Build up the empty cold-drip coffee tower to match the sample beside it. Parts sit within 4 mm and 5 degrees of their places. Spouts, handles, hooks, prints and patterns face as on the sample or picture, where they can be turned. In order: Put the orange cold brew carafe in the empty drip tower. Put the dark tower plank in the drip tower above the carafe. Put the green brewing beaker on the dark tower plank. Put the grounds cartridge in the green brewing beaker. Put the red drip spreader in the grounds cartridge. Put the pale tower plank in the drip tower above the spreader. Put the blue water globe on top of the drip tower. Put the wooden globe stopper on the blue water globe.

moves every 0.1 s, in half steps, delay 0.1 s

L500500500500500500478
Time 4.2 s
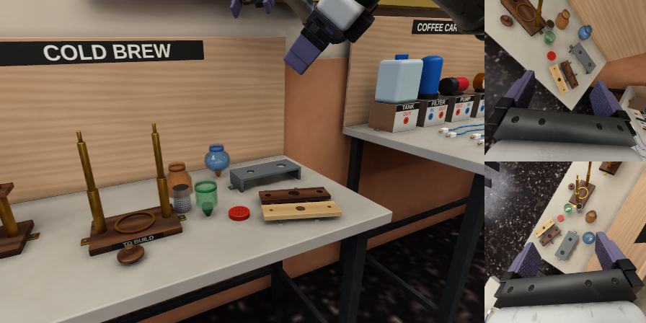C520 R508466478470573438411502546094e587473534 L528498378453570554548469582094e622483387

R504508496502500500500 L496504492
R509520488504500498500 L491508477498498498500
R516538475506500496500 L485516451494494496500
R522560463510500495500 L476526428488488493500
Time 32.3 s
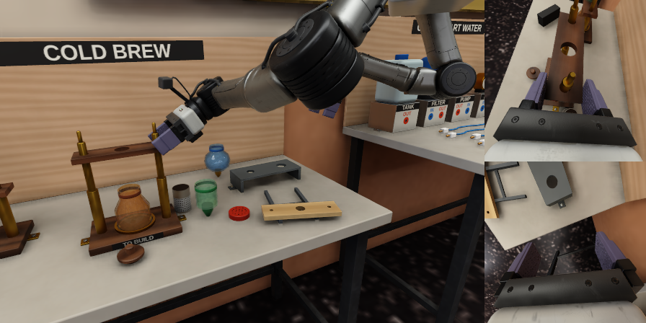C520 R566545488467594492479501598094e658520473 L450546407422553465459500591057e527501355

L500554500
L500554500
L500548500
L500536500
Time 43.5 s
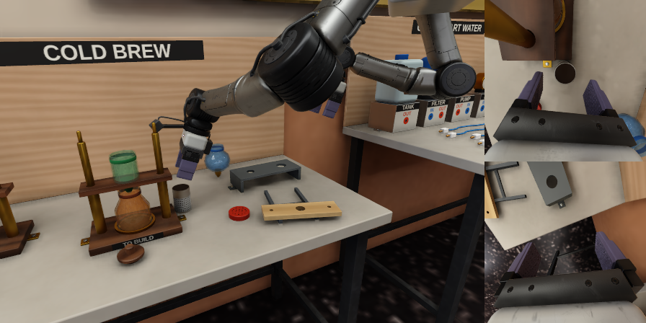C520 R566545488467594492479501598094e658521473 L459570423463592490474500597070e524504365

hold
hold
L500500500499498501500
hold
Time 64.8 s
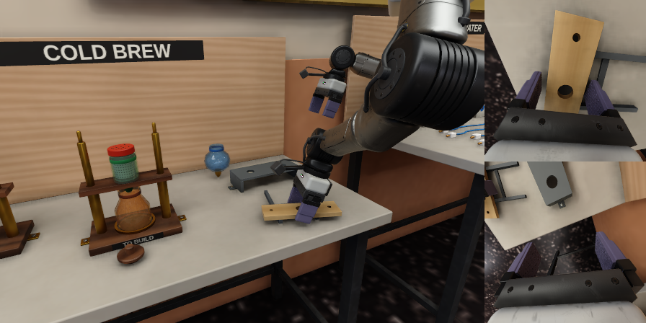C520 R566545488467594492479501598094e658520473 L534593410466594497493500600074e558508341

L500500500
L499498499499500501469
hold
L500500500
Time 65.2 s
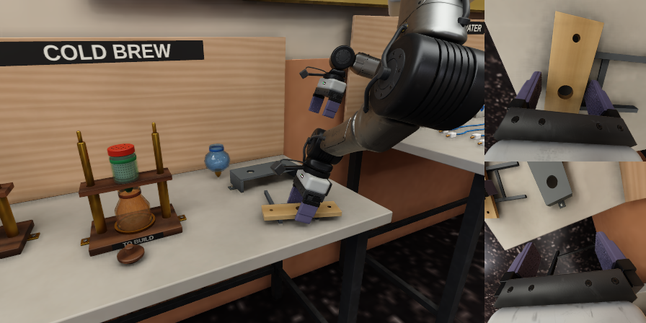C520 R566545488467594492479501598094e658520473 L534593410466594497493501600074e558508341

hold
hold
hold
hold
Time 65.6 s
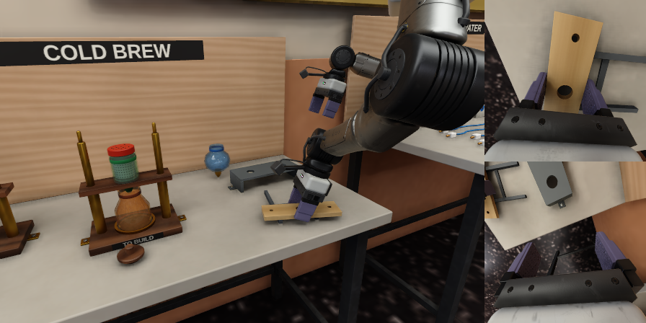C520 R566545488467594492479501598094e658520473 L534593410466594497493501600058e558508341

hold
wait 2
L500486500
L497468500500498500500
L477450501500494500500
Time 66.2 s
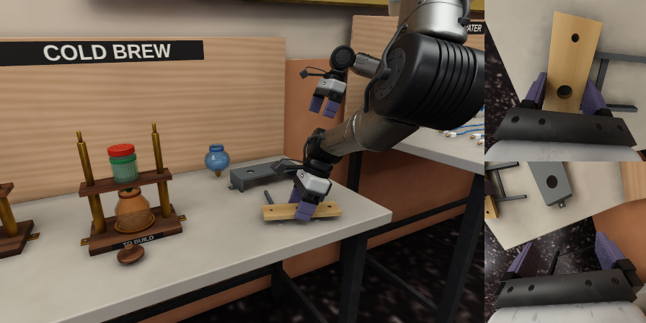C520 R566545488467594492479501598094e658520473 L534592410466594497493501600058e558508340

L456438500500492500500
L438426497500492500500
L427422490500492500500
L423422486500494500500
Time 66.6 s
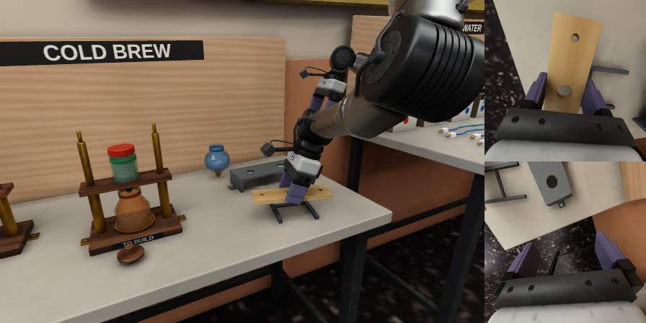C520 R566545488467594492479501598094e658520473 L524577409466594495488501599058e550501336

L422422484500494500500
L422424484500494500500
L420424483500494500500
L420426480500494500500
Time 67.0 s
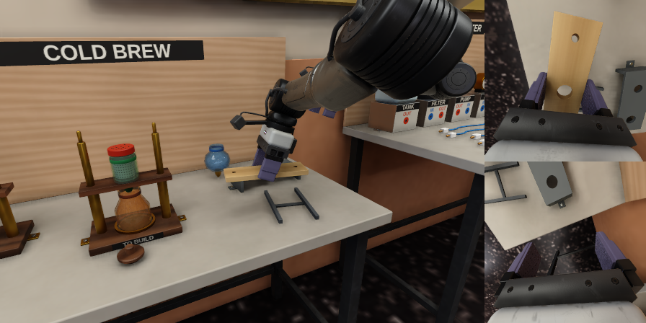C520 R566545488467594492479501598094e658520473 L507560406466594494483501599058e540492332

L419428482500494500500
L417430483500494500500
L416432482500494500500
L412434480501494501500e470470500
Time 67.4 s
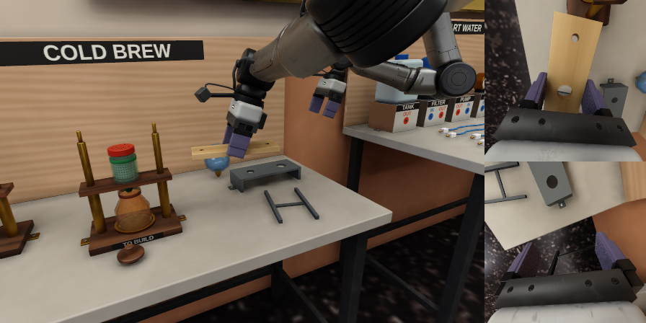C520 R566545488467594492479501598094e658520473 L490545402467594492479501598058e532483330

L410436482501492501500e472478507
L409442486500492500500
L405446488499492501500
L401452489499492501500
